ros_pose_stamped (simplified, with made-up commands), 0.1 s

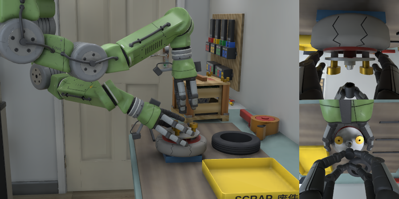R 512 -6 173, 14 0 -99, 1 100 0, 15, tips 18 -13 144, 18 17 145, -18 4 144, -18 -4 144. L 498 -6 97, 89 0 -46, 0 100 1, 126, tips 19 72 146, 18 -73 146, -18 -73 146, -18 72 147. Base. Camera 275 -1089 442, 11 97 -22, 99 -11 1
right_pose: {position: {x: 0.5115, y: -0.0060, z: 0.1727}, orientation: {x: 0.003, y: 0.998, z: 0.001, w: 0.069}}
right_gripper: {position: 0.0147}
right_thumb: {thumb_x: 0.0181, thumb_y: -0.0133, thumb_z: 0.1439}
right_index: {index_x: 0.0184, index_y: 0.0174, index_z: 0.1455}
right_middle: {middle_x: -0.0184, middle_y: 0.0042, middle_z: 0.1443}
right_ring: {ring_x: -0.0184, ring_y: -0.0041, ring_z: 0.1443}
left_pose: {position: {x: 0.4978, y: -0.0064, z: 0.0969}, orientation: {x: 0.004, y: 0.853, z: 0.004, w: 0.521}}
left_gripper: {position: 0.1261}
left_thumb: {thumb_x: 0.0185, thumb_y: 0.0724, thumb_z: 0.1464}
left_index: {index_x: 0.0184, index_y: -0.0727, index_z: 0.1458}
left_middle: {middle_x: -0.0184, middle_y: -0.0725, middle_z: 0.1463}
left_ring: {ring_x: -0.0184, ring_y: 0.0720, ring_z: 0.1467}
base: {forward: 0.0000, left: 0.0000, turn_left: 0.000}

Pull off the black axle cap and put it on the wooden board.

right_pose: {position: {x: 0.5141, y: -0.0063, z: 0.1714}, orientation: {x: 0.003, y: 0.998, z: 0.001, w: 0.068}}
right_gripper: {position: 0.0000}
right_thumb: {thumb_x: 0.0181, thumb_y: 0.0137, thumb_z: 0.1299}
right_index: {index_x: 0.0184, index_y: -0.0276, index_z: 0.1165}
right_middle: {middle_x: -0.0184, middle_y: -0.0348, middle_z: 0.1143}
right_ring: {ring_x: -0.0184, ring_y: 0.0349, ring_z: 0.1143}
left_pose: {position: {x: 0.4873, y: -0.0049, z: 0.1088}, orientation: {x: 0.002, y: 0.857, z: 0.000, w: 0.515}}
left_gripper: {position: 0.1245}
left_thumb: {thumb_x: 0.0250, thumb_y: 0.0659, thumb_z: 0.1483}
left_index: {index_x: 0.0184, index_y: -0.0742, index_z: 0.1460}
left_middle: {middle_x: -0.0184, middle_y: -0.0739, middle_z: 0.1464}
left_ring: {ring_x: -0.0184, ring_y: 0.0737, ring_z: 0.1469}
base: {forward: 0.0000, left: 0.0001, turn_left: 0.000}
